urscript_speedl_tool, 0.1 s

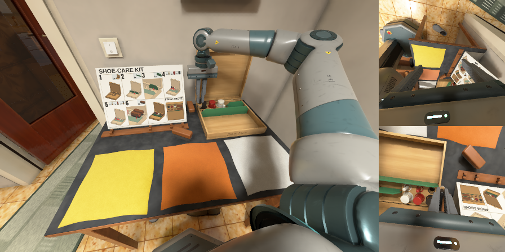R 56 330 578, 0 100 0, -99 0 -14, 12. L -525 177 231, 45 87 22, -45 0 89, 128. Head -26 41. Camera 459, 0 66 75, 100 0 0

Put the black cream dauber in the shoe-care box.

speedl(in_tool([-0.103, -0.098, 0.067, 0.00, 0.00, 0.00]), a=5) # right
rq_move(242) # right
speedl(in_tool([0.000, 0.000, 0.000, 0.00, 0.00, 0.00]), a=5) # left
rq_move(0) # left
set_head([0.00, 0.00])
